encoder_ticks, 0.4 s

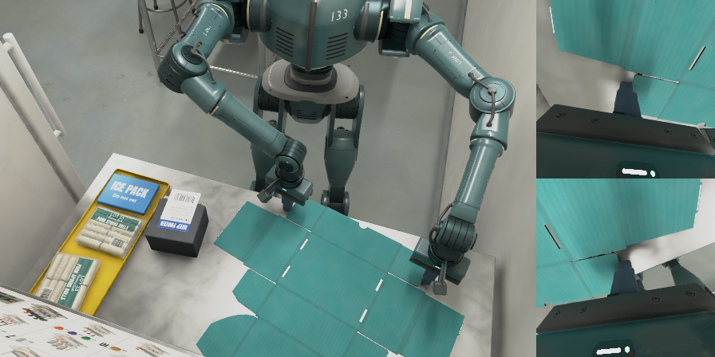R joints 101 7 -125 92 -78 57 102, 427 -13 14, 0 -1 -100, -41 -91 1, 0. L joints 90 37 -115 57 -76 69 -6, 581 336 15, -1 1 -100, -40 -91 0, 0. Torso joints 443. Base. Camera 1072 44 1005, -59 -10 -80, -15 99 -1
3196,2133,622,3100,1155,2694,3208,0,3066,2470,739,2698,1182,2835,1977,0,443,0,0,2048

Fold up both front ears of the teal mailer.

3230,2171,632,3155,1135,2634,3229,0,3069,2473,775,2666,1243,2889,1926,0,445,0,0,2048
